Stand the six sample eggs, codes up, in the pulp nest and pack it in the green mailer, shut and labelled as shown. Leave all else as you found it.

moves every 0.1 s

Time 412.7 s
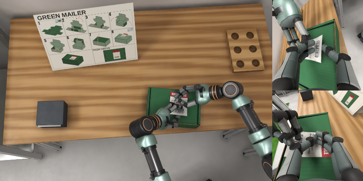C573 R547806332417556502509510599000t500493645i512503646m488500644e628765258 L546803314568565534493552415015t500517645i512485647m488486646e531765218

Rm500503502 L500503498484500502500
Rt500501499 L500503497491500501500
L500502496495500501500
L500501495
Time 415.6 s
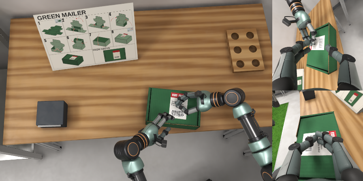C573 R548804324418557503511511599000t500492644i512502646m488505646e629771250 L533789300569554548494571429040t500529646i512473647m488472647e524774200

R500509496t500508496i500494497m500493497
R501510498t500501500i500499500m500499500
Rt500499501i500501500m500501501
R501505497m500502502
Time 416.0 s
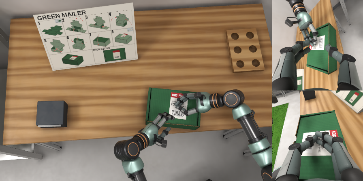C573 R548806323417556503511510599000t500493644i512502646m488502644e629771249 L533789300569554548494571429040t500529646i512472647m488472647e524774200

R501498496
R500491492i500499500
R498490481
R497494472
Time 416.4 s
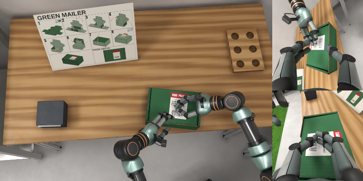C573 R547804319418557503511511599000t500493644i512502646m488504646e629773246 L533789300569554548494570429040t500529646i512472647m488472647e524774200

R499502475m500499500
R500506487t500501500
R500509496
R500510498
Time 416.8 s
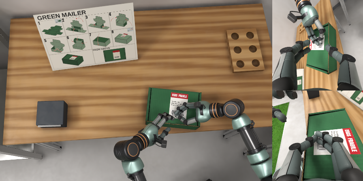C573 R547806314418557503511510599000t500493644i512502646m488502645e628775240 L533789300569554548494571429040t500529646i512472647m488472647e524774200

Rm500499500
R501503498
R501492498
R503480499
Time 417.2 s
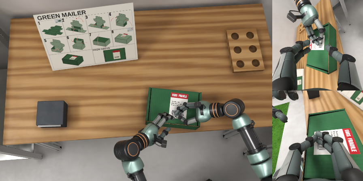C573 R547805313418557503511511599000t500493645i512502646m488503646e628775240 L533789300569554548494571429040t500529646i512472647m488472647e524774200

R513470499t500496501i500506501m500505501
R526469498t500485501i500516501m500516501
R532471496t500479501i500524501m500520500
R533470496t500482500i500521500m500520500
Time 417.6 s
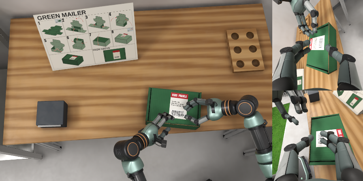C573 R557792313418557503511510599024t500477646i512519647m488518646e634776239 L533789300569554548494571429040t500529646i512472647m488472647e524774200

R533471495
R530473496
R519483497i500502500m500503500
R507493498
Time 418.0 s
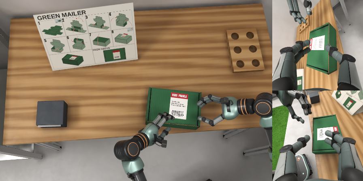C573 R567784312418557503511511599040t500470645i512528647m488527647e644777241 L533789300569554548494571429040t500529646i512472647m488472647e524774200

R501499499m500501500
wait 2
Rt500501500
hold
L501498498
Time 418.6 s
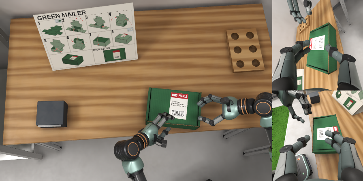C573 R567784312418557503511511599040t500471645i512528647m488528647e644777241 L533789300569554548494571429040t500529646i512472647m488472647e524774200

hold
hold
hold
hold
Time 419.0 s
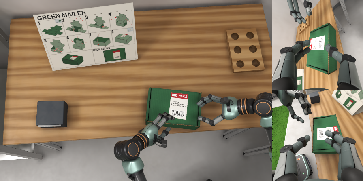C573 R567784312418557503511511599039t500471645i512528647m488528647e644777241 L533788300569554548494571429040t500529646i512472647m488472647e524774200

hold
hold
hold
hold
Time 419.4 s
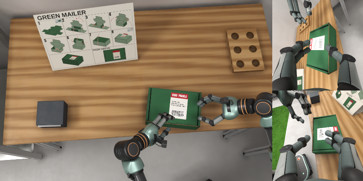C573 R567784312418557503511511599039t500471645i512528647m488528647e644777241 L533789300569554548494571429040t500529646i512472647m488472647e524774200

done
